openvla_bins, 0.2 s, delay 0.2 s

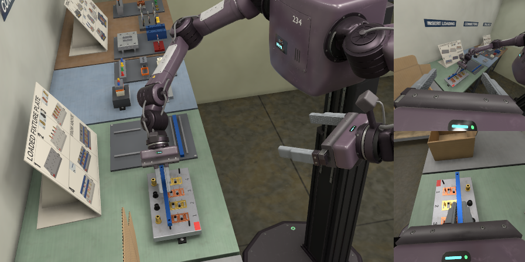R -95 171 1313, 16 97 -17, -99 15 -8, 12. L 200 7 854, -72 -9 69, 62 -53 58, 110. Base. Camera 991, -7 -80 -60

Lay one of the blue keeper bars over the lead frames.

129 131 130 128 128 128 0 128 128 128 128 128 128 255 128 128 128
